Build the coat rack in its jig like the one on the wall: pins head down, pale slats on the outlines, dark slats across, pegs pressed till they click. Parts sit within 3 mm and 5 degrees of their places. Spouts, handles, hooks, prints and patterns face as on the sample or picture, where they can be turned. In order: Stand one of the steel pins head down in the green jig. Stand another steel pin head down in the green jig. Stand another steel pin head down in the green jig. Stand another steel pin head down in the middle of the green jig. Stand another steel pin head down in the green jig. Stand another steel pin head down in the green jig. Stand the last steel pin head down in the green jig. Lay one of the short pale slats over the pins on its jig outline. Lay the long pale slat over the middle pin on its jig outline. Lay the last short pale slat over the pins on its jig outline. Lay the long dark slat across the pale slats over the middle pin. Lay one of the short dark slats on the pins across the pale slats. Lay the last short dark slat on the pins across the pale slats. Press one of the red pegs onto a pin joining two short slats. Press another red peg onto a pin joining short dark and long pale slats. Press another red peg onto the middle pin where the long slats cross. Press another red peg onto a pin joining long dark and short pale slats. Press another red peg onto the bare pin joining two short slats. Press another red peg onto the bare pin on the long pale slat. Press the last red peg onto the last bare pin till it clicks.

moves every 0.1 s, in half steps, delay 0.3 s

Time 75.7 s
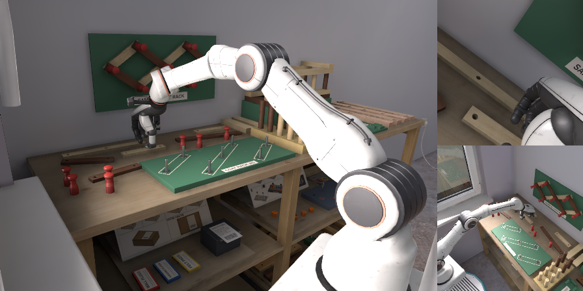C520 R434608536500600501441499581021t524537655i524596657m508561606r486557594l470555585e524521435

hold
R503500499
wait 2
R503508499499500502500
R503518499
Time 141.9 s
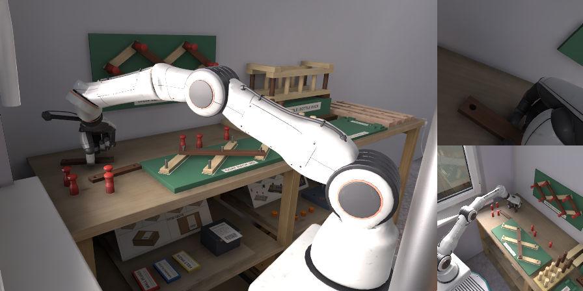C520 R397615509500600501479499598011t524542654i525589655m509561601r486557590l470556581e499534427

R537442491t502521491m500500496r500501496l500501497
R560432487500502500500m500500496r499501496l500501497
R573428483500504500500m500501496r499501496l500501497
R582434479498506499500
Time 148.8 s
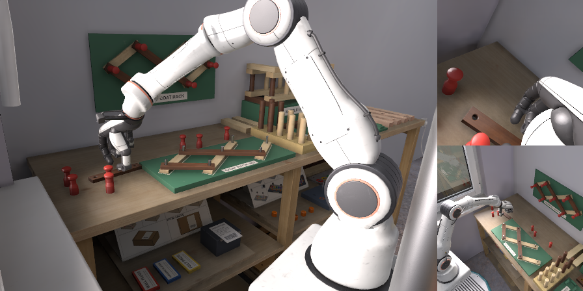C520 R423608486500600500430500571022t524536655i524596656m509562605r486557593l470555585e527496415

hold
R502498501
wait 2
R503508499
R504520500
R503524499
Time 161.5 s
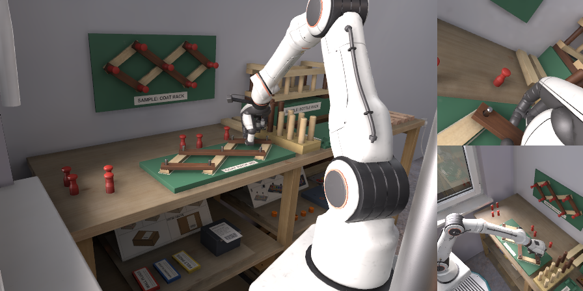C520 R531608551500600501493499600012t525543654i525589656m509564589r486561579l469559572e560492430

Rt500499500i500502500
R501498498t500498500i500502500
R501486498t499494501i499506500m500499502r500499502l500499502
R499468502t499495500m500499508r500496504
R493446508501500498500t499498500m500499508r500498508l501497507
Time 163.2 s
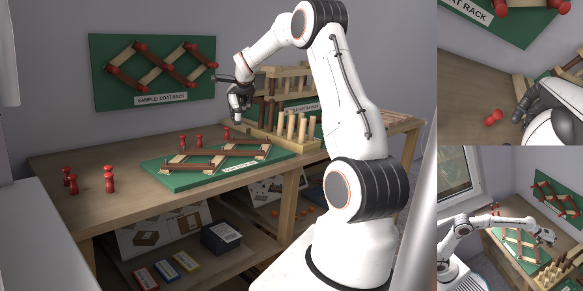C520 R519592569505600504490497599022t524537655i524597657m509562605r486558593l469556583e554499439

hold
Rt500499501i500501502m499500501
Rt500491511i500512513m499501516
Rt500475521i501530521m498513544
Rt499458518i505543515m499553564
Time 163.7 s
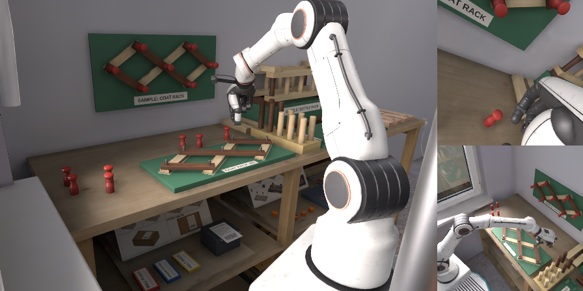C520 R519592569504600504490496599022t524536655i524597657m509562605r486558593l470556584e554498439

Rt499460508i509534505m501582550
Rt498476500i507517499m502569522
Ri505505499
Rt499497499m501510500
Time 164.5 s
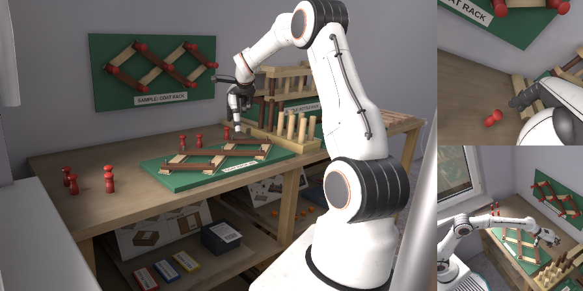C520 R519592569504600505490496599136t522485675i533645678m509649678r486558593l470556584e554498439

Rt500512500i500496498m500488500
Rt500510500i500494499m500488500
Rt499511500i500489500m500488500
Rt500511500i500489500m500488500
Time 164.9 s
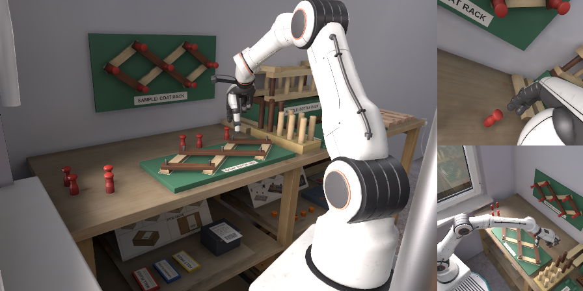C520 R519592569504600505490496599115t522499677i533635679m509637678r486558593l470556584e554498439

Rt500510500i500489500m500488500
Rt500509500i500489500m500488500
Rt500509500i500489500m500488500
Rt500509500i500488500m500488500
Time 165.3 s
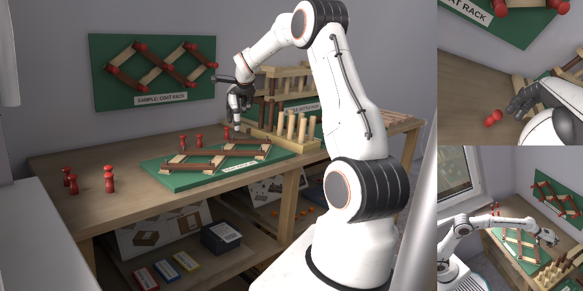C520 R519592569504600505490496599088t521513677i533623678m509620678r486558593l470556584e554498439

Rt500509500i500488500m500488500
Rt500509500i500488500m500488500
Rt500510500i500489500m500494500
Rt500510500i500494500m500496500
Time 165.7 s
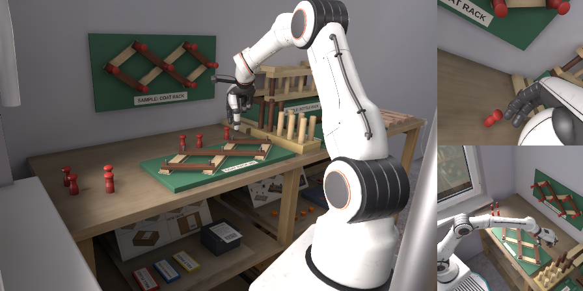C520 R519592569504600505490496599061t521524677i533608678m509604678r486558593l470556584e554498439

Rt500504500i500496500
Ri500499500
Rt500504499i500496499m500497499r500500499
Rt500503500i500499500m500500499r500499500
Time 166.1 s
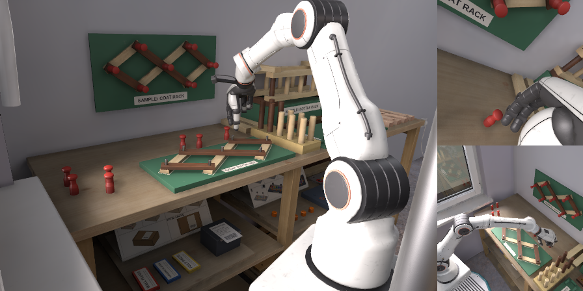C520 R519592569504600505490496599038t521536677i533596678m509595678r486558593l470556584e554498439

Rt500502500
Rm500501500r500500501
Rm500500501
hold
hold
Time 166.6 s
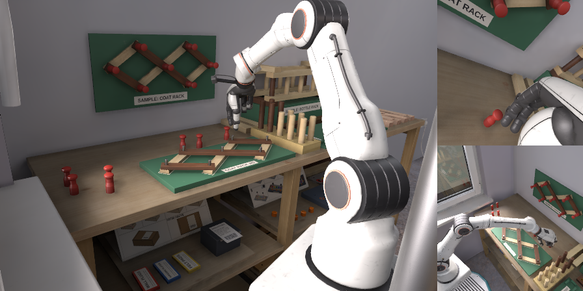C520 R519592569504600505490496599034t522539677i533594678m509594678r486557594l470556584e554498439

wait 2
R497496501
R492492510503500499500
R489490517504500497500
R485492519502498496500
R485496519502498496500
R485498519504498497500
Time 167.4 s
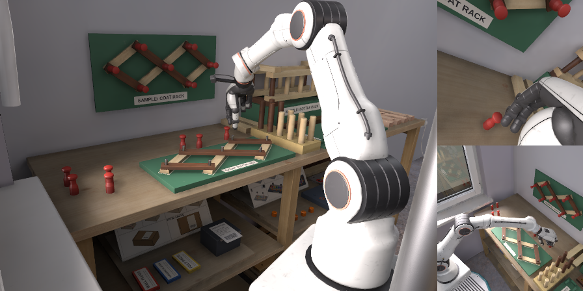C520 R518592571505600506490495599034t522539677i533594678m509594678r486557594l470556584e554499439

R485498519504498497500
R485498519504498497500
R486502517504498497500
R487506516
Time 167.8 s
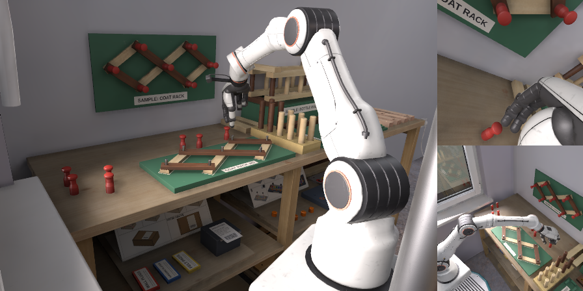C520 R515591575507599507488494599034t522539677i533594678m509594678r486557594l470556584e552502443

R492506511503500499500
R497502505
hold
hold
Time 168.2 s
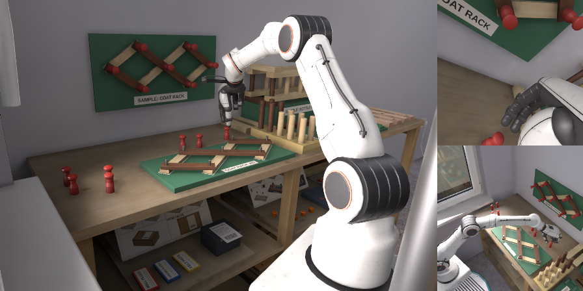C520 R512593580509599508487493599034t522539677i533594678m509594678r486557594l470556584e549506446

hold
R499510497
R499522497
R501534498
R501536498
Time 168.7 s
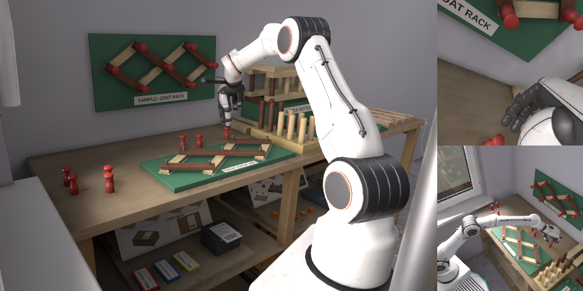C520 R511593580509599509487492599034t522539677i533594678m509594678r486557594l470556584e549507447

R502532496
R502522496
R501508498
hold
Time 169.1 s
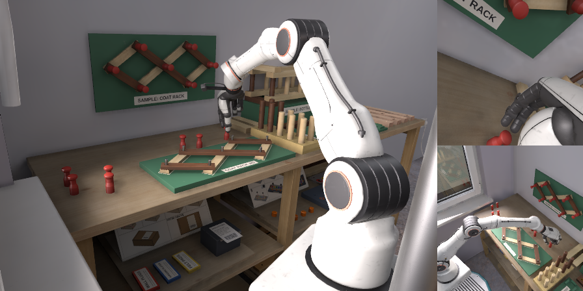C520 R511600580509599509487492599034t522539677i533594678m509594678r486557594l470556584e548508448

R499498497
hold
Rt500503500i500496500m500497500
R501498498t500506500i500494500m500494500
Ri500494500
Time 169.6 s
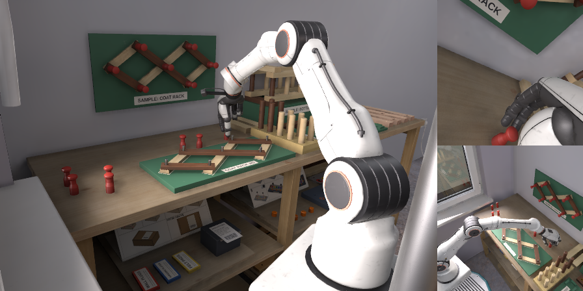C520 R511603580509599509487492599034t522539677i533594678m509594678r486557594l470556584e548509449

Rt500505500i500494500m500494500
R501498498t500505500i500494500m500494500
Rt500505500i500494500m500494500
Rt499505500i500494500m500494500
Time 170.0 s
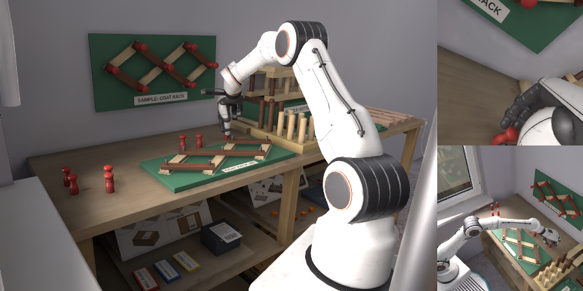C520 R511603580509599509487492599022t522545677i533587678m509588678r486557594l470556584e548509449

Rt499505500i500494500m500494500
Rt500505500i500493500m500494500
Rt500504499i500497499m500497499
Rt501513495i499495497m499494496r500500497l500500497
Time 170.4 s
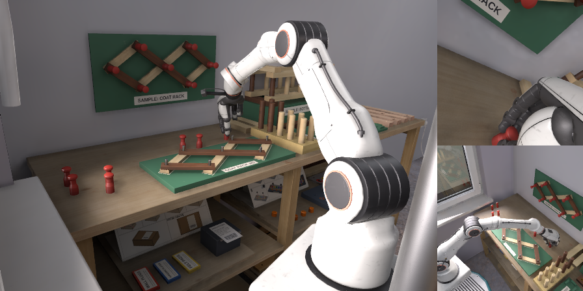C520 R512603580509599509487492599009t521550677i533580679m509581679r486557594l470556584e548509449

Rt502521492i498492496m499491494r500500496l501500496
Rt502516494i498494497m499492495r500500496
R501494498i498493497m500491496r500500496l501501496
R499484497r500500496
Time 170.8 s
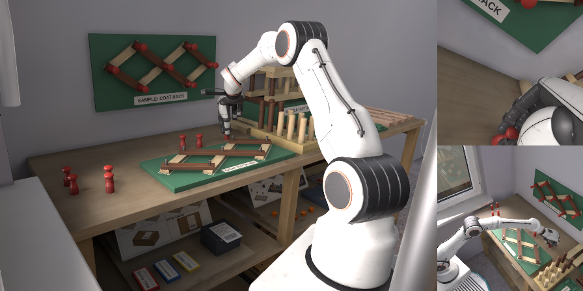C520 R512603580509599509487492599004t521552676i534577678m509579678r486557592l470556583e548509449

R502468496i499493498r500500496l500501497
R513450489r500501496l500501497
R525436479501502498500
R539422471501506498500r499501496l500501497
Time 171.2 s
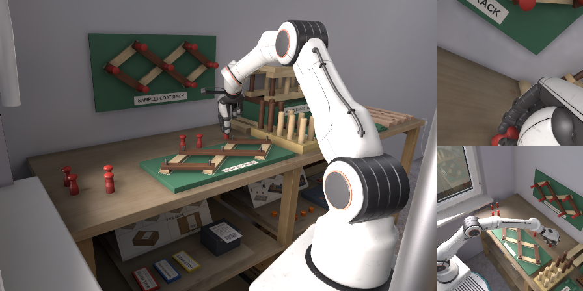C520 R511602580509599509487492599004t522553676i533577677m509579678r486557587l470557578e548509449

R549424461499510497500t501517494i498492497m499490495l500501497
R566446450499512497500t502520494i497491497m499489495r499501497
R576472439499512497500t502522493i497490496m499488494r500502498l500501498
R582492438497512496500
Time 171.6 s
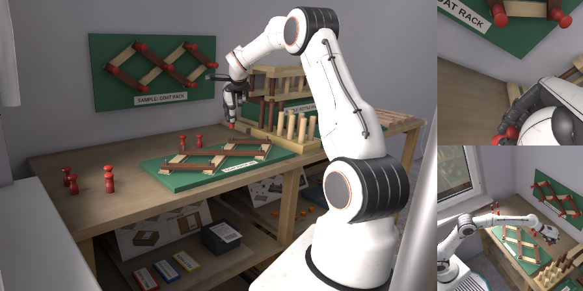C520 R518587576510599510490491599004t522553676i534576678m509579678r486558582l470558574e551502443

R583500436497512496500r500502499
R580510437497510496500r499502499
R575516441497510496500
R557522454
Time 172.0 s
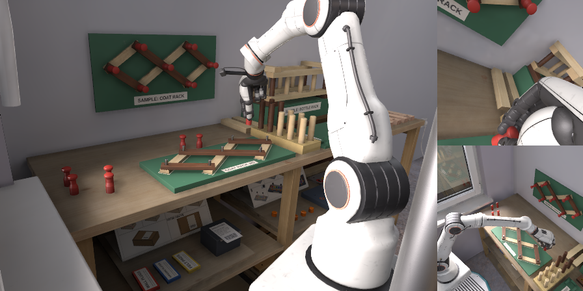C520 R534582563512599509499491600003t521553676i534576678m509579678r486560580l469560572e558492430

R536520472498502499500
R517512486t502518494i498492497m499489495
R506504494t501515495i498494498m499490496
Rt501516495i498493498
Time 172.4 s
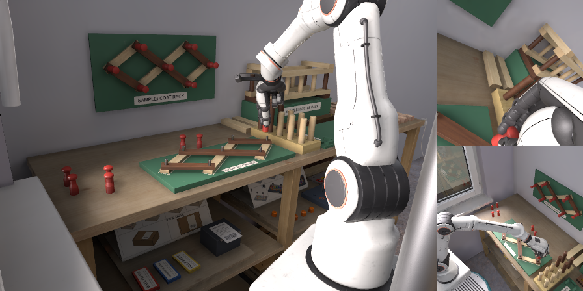C520 R548585552514599508504491600003t521553676i534576678m509579678r485561579l469560572e563487420

Rt501515495
hold
R500502500i499493497m500491495
R499506502
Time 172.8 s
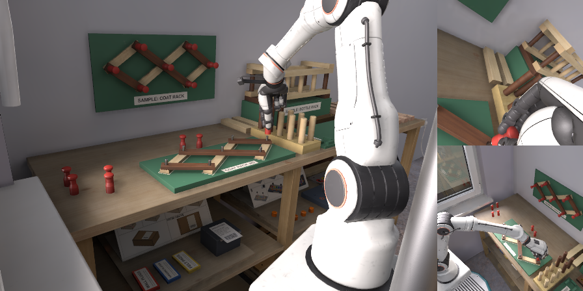C520 R550587551514599508504492600004t521553676i533577678m508579678r485561579l469560572e564486419

R500510500
R499512497
R499514497
R501516498
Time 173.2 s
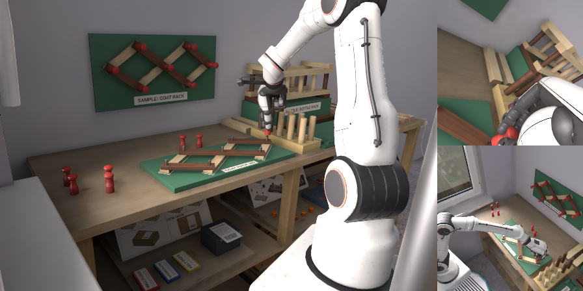C520 R549588552514599508504492600004t521553676i534576678m509579678r485561579l469560572e563487420

R501510498
Rt502516495
Rt502519494i498493497m499489495
Rt502521493i497492497m499488494
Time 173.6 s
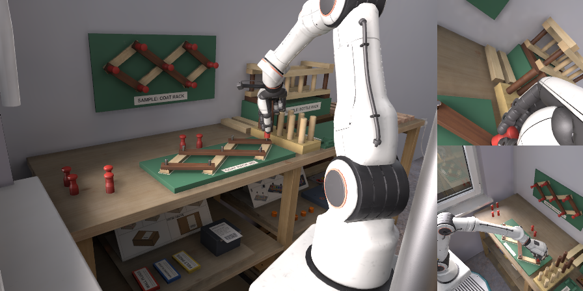C520 R549591552514599508504491600003t521553676i534576678m509579678r485561579l469560572e563487421

R501508498t502522492i497491497m499487494
R501516498
R502526496
R502532496
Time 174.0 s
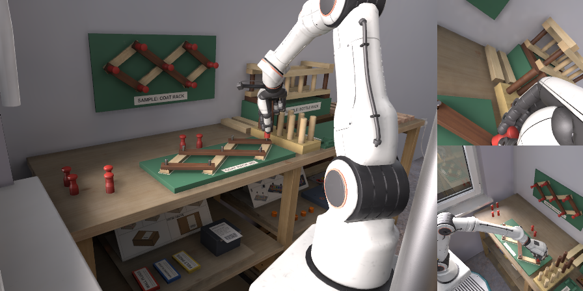C520 R549591552514599508504491600003t521553676i533576678m508579678r485561579l469560572e563487421

R502528496
R502530496i498490496m500488495
R502526496
R502514496
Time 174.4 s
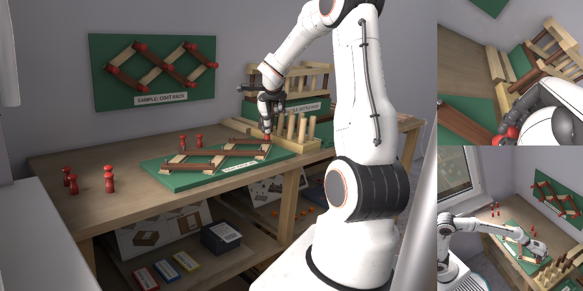C520 R549592552514599509504491599003t521554676i533576678m508579678r485561579l469560572e563487422

R502504496
hold
R502508496
R500510496
